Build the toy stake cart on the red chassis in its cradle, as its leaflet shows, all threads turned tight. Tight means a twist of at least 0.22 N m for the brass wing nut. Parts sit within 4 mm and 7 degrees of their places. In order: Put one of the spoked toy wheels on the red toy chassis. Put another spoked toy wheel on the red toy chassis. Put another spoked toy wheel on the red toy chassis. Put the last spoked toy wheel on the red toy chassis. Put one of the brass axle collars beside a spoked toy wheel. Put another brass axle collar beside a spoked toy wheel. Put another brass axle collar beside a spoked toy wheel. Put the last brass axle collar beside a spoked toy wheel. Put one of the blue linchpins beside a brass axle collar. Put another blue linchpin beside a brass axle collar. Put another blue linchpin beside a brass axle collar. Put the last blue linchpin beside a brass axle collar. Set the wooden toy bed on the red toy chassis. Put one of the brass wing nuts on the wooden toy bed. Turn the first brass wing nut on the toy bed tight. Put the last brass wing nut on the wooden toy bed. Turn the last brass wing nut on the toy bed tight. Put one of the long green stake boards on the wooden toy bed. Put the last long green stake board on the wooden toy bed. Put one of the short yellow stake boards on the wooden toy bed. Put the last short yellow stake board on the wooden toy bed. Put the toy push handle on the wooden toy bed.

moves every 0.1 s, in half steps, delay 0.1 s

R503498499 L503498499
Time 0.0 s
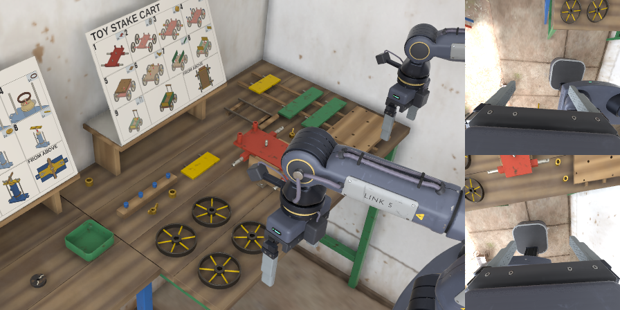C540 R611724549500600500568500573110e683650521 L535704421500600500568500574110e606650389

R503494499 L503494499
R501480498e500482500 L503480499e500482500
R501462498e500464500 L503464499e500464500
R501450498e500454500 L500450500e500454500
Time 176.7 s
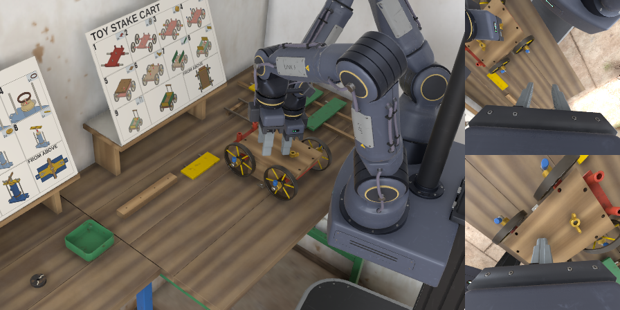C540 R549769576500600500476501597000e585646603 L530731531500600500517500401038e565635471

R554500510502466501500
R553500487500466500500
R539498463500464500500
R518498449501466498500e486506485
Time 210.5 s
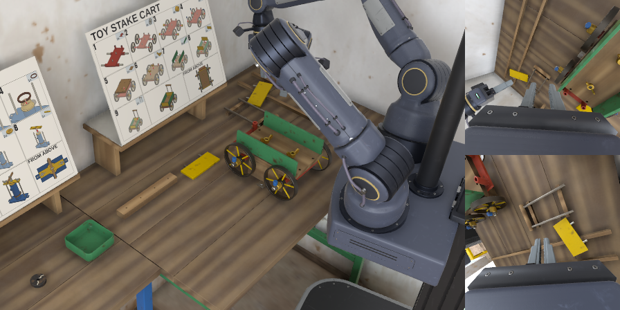C540 R538765662512594468449534579000e594674649 L548743613502590543478543412026e530656519

R499508504505490504540 L501498498
R496522511512476508540 L501498498
R493536519518462515540
R494546523522454516540
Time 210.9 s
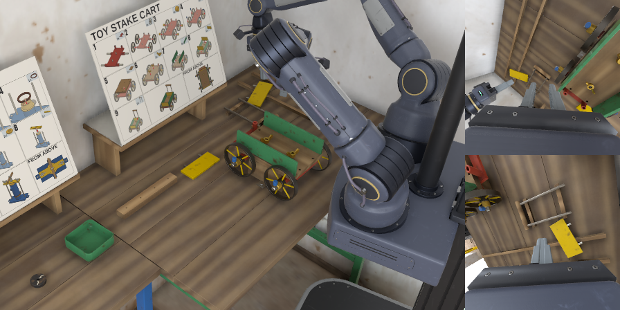C540 R538768664511596474439527574000e593675649 L548743613502590543477543412026e530656519

R493550527523450519540
R490550528523450519540
R491540525522458516534
R492528516517468512500
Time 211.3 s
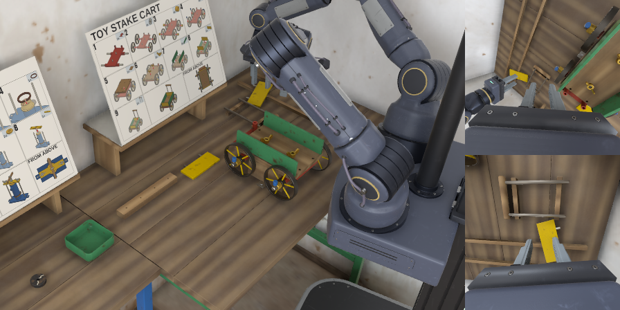C540 R536779670505600492414508551048e593676649 L548743613502590543477543412026e530656519

R497516509512478508500
R499508504507488505500
R500504500
R500500500
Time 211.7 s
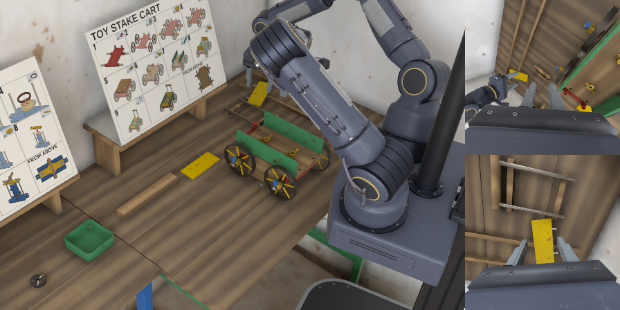C540 R535782673500600500408500539060e593676650 L548743613502590543477543412026e530656519

hold
hold
hold
R501506496 L499488508510490497500
R501518498 L495476520521480495500
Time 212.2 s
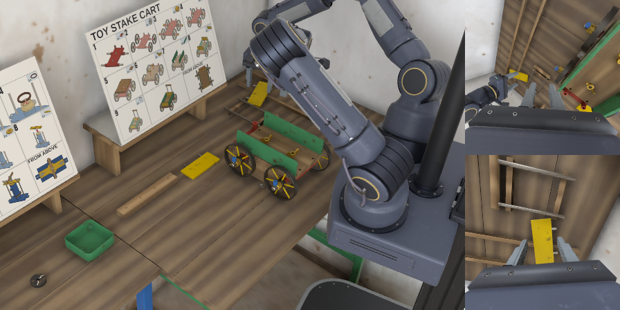C540 R535783673500600500408500539060e593677650 L548743613502590543477543412026e530656519

R501530498 L493464532530470492500
R501534498499498502500 L489458538535466491500
R503532499 L491458537534468493500
R503524499 L492466529528474493500
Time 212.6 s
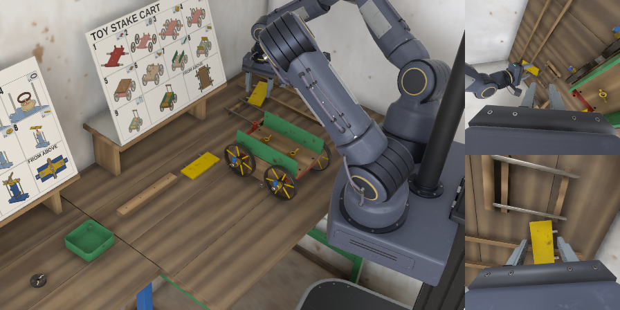C540 R535788673500600500408500538060e592680651 L546737619497580559496559420026e536651517

R501514498 L496476518518482496500
R499508497500500500460 L495486507510488497500
R501504498500500500460 L499492502
R501500498500500500460
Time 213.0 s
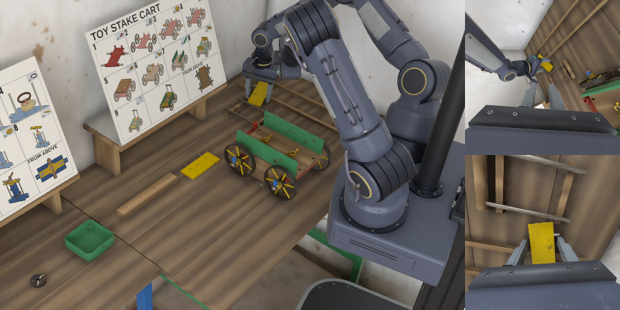C540 R535792673500600500407500538060e591683651 L545732624490571569510570429026e546644520

L501498498502500501500
R501496498502500501460
R501496498502500501490
R501494498500500500490
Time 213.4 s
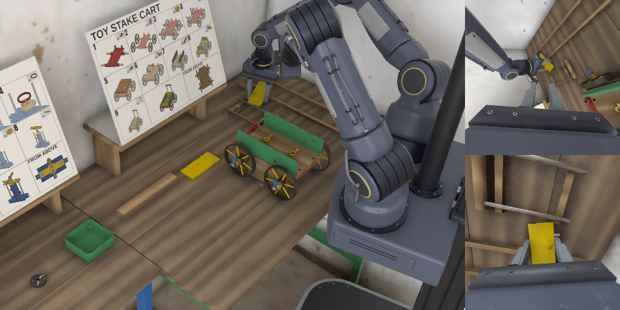C540 R535793673500600500407500538047e591683651 L545732624490571570510571430026e547644520

R501484496500500500490
R501470496500502500500
R501448485495508496500
R503432473487516493500
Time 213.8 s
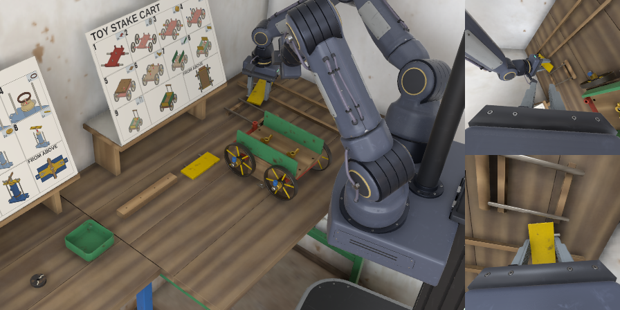C540 R535790673499600500408499538047e592681651 L545732624490571570510571430026e547644520

R505422449477532488500
R508418429468548482500
R506416415460556480500
R505416413459558479500
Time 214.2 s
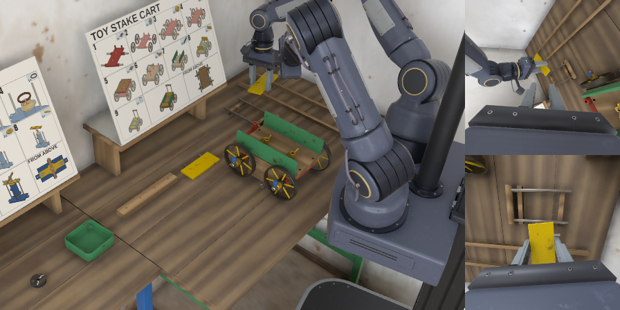C540 R536775664506599485419513557047e594674649 L545732624490571570510571430026e547644520

R503414414459558479500
R503414414460556480500
R502416416460556480500
R503418418460554480500
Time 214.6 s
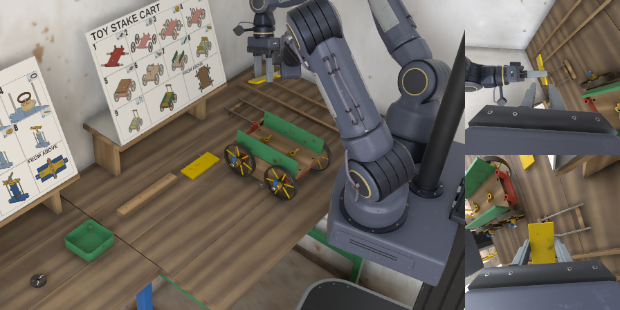C540 R536758646506589455451542576047e597669647 L545732624490571570510571430026e546644520

R500430432465546484500
R500444447473536486500
R500462464482524491500
R501478479491514495500
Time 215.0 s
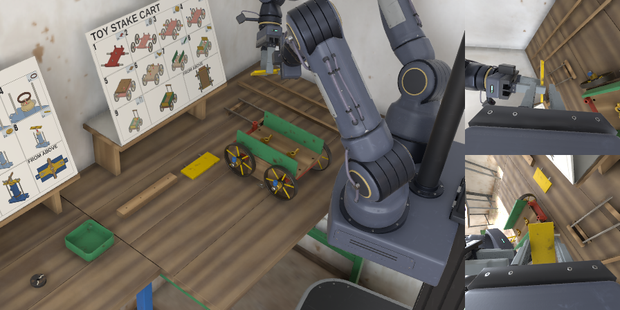C540 R536743632498575434483564575047e603663646 L545732624490571570510571430026e546644520

R501490490
R500496494498502499500
R501498498
R501498498
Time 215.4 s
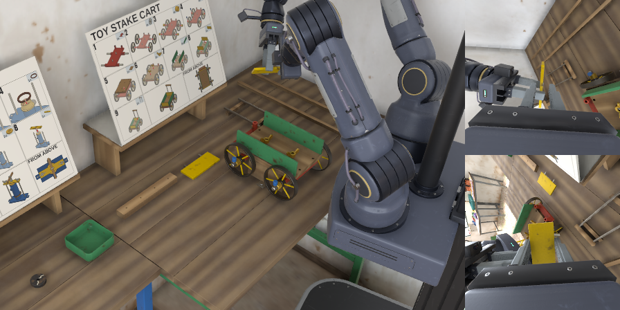C540 R536740630495572431489568573047e604662645 L545732624490571570510571430026e546644520

hold
hold
hold
L501506504
L500514511
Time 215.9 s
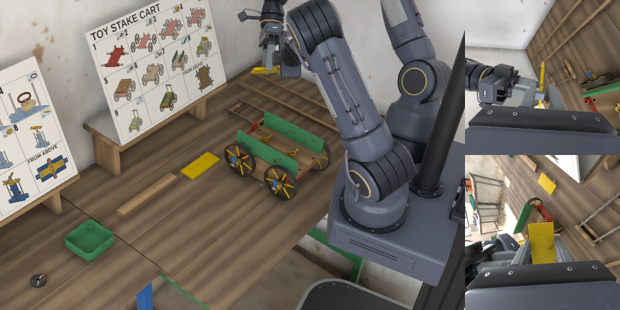C540 R536740630495572431489568572047e604662646 L545732624490571570510571430026e546644520

L499522521
L498524523499498497500
L496522522
L498518516
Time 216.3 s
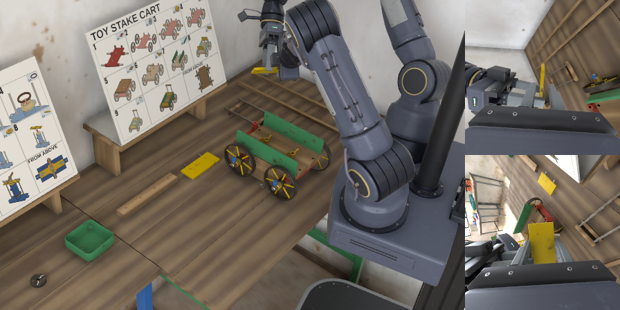C540 R536740630495572431489568572047e604662646 L544736629490571569511570430026e546646526

L499510510
L501506504500500500474
hold
hold
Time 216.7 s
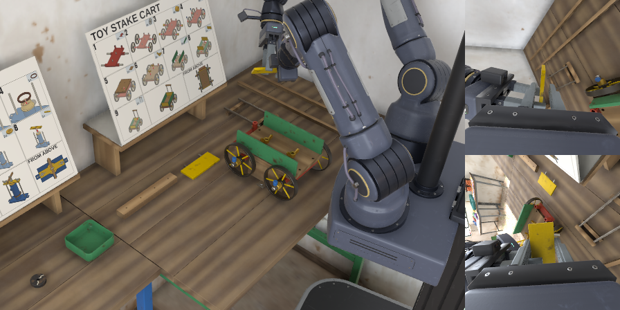C540 R536740630495572431489568572047e604662646 L544739632490571569512570429026e546648529

hold
hold
hold
R503498499500500500515
hold
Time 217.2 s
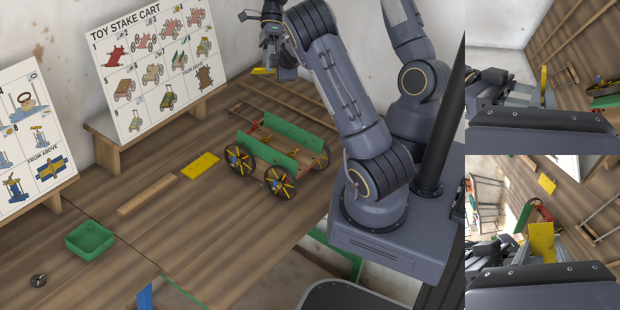C540 R536741630495572431489568572047e604662646 L544739632490571569512570430006e546648529

hold
hold
R501496498 L499498496500498500500
R502486507 L490506486491490495500
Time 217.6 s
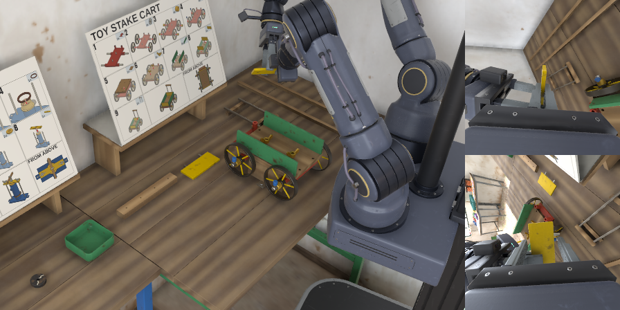C540 R536740630495572431489568572062e605662646 L544739632490572569512570429006e546648529

R502476518 L481516470482482490500
R501470526 L470530451470470483500
R505468527 L461540435459460479500
R505474523 L459544430456454474500
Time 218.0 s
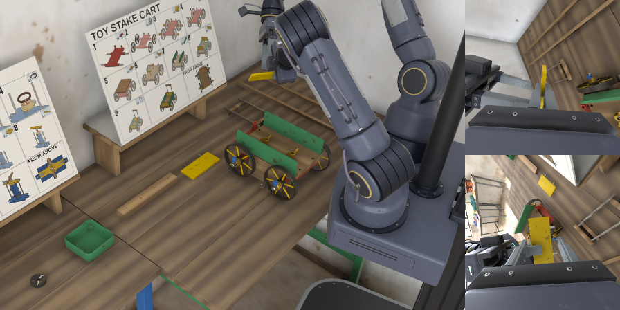C540 R536737633495572431489568572062e605661646 L540742627487580559525560424006e541651528

R501484509 L461542429454454473500
L462540427452454473500
R501496498 L465536430454456473500
L472528441463462479500
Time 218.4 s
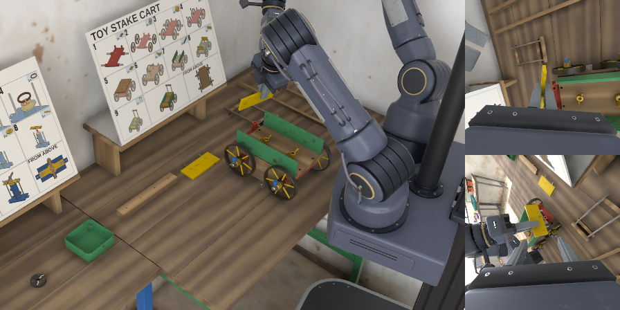C540 R536733637495572431489568572062e605661646 L532751613490596525559526424006e535657529

L480522455471472486500
L485514469480482491500
L491508482489490494500
hold
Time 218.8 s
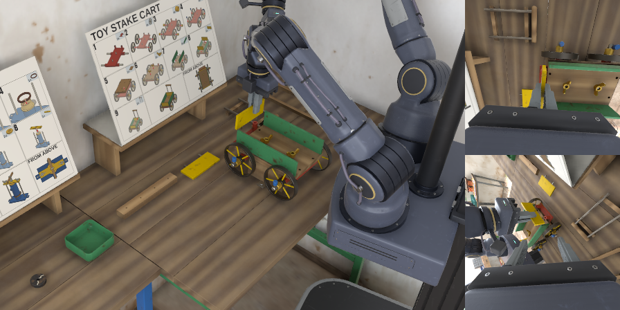C540 R536733637495572431489568572062e605661646 L527756603499600502576502435006e533662532

L499500496498498499500
hold
hold
hold
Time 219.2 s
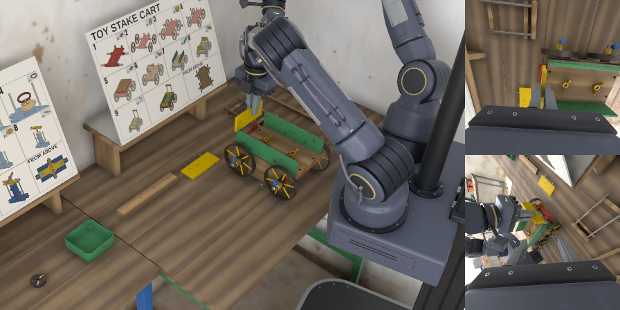C540 R537733637495572431489568572062e605661646 L526757602501600500578499437006e532663533

hold
L501500496
L504502495
L507504492
L507504492
L507504492501500503500
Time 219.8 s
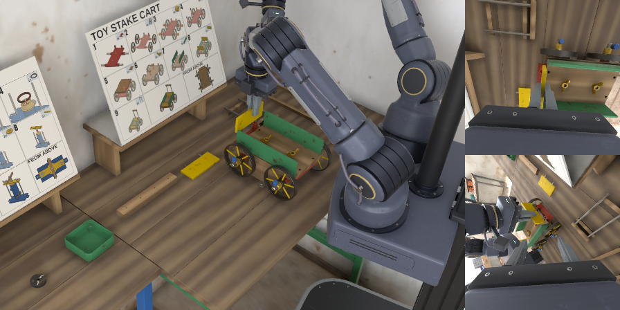C540 R536733637495572431489568572062e605661646 L527758602501600500578499437006e532662532

L507506492
L509506493
L509506493
L510506491
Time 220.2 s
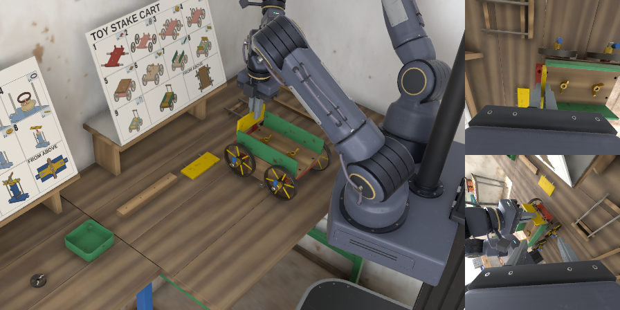C540 R536733637495572431489568572062e605661646 L528759601499600500577501436006e533662532

L510508491
L506506494
L504508495
L503508497
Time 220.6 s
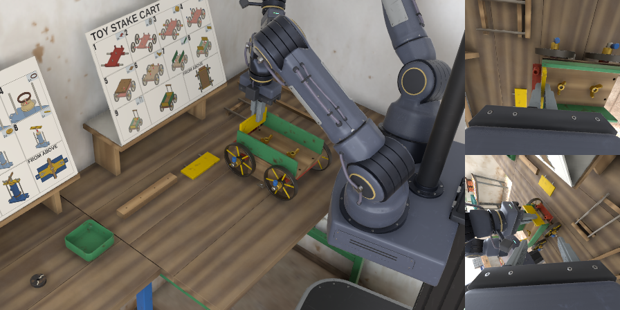C540 R537733637495572431489568572062e605661646 L530761600499600500578501437006e533662532

L503510497
L503510497
L501510498
L501508498
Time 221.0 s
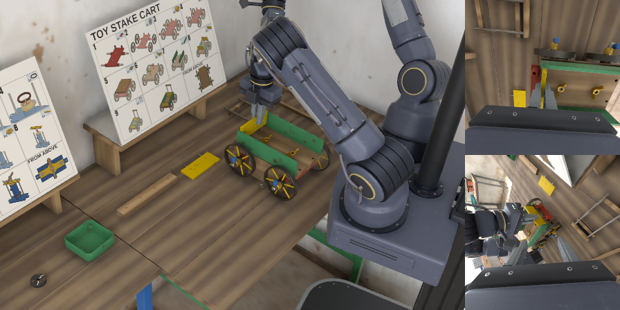C540 R536733637495572431489568572062e605661646 L530763600499600500578500437006e532662533

L501508498
L501506496
hold
L499500497
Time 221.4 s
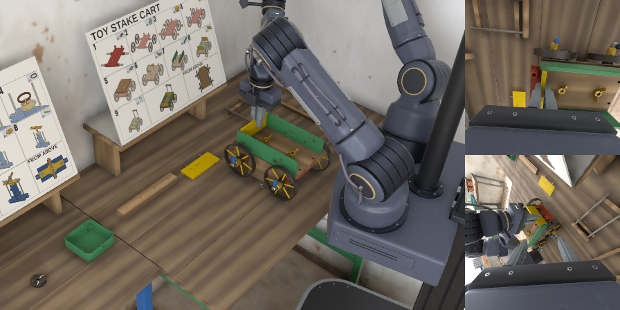C540 R536733637495572431489568572062e605661646 L530765600499600500578500437006e532663534

L501500498
L501500498
hold
hold
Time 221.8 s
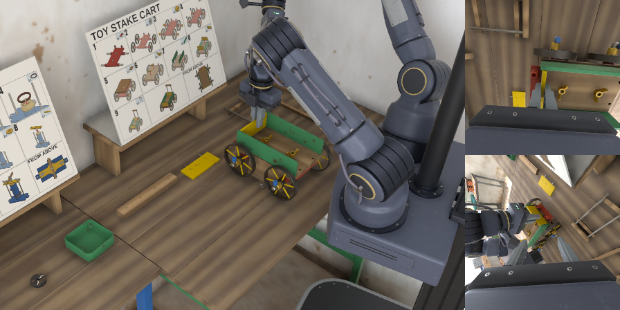C540 R536733637495572431489568572062e605661646 L530765600500600500578500437006e532664534

L501498496500500500511
hold
hold
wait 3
L501490498
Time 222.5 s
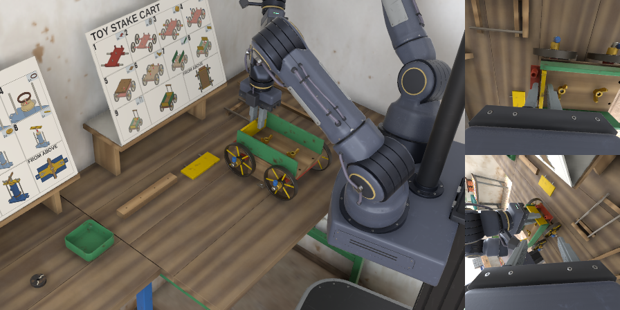C540 R536733637495572431489568572062e605661646 L530765599500600500578500437017e532664534

L501476498
L501452498500500500540
L499426497500500500540e505476474
L484414492500500500533
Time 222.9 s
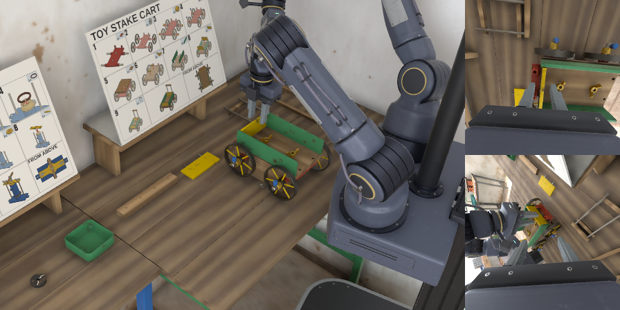C540 R536733637495572431489568572062e605661646 L530758600499600500578500437038e533661532

L457420483
L432450476
L409490470
L397524466
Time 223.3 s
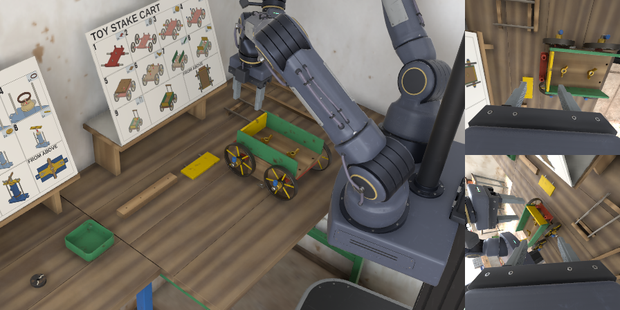C540 R537733637495572431489568572062e605661646 L520745596500600500578500437064e532657525

L392538464
L411556469
L436582477
L460600486
